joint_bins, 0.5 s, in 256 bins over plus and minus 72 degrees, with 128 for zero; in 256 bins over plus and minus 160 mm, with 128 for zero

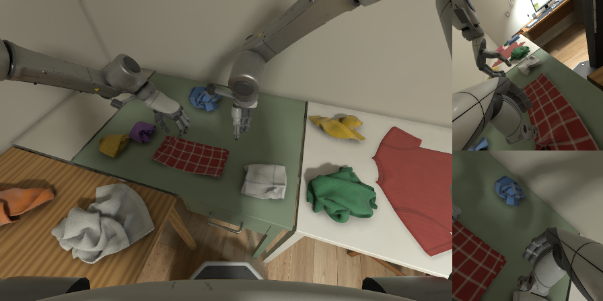R joints 115 31 -128 94 -78 41 -91, 571 -37 904, -34 8 -94, 91 -21 -35, 36, tips 14 24 134, 25 77 136, 6 76 136, -11 77 131. L joints 90 57 -122 85 -18 45 73, 596 187 878, 0 0 -100, 23 97 0, 36, tips 14 -24 134, 25 -76 135, 6 -77 136, -11 -77 131. Torso joints 705. Base. Head 0 53. Camera 131 1 1395, 59 0 -80, 0 -100 0

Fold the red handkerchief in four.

128 128 128 128 128 128 128 89 128 128 128 128 128 128 128 128 128 128 128 128 126 125 128 135 125 120 130 135 127 135 128 128 120 128 128 120 128 128 120 128 128 128 128 128 128 128
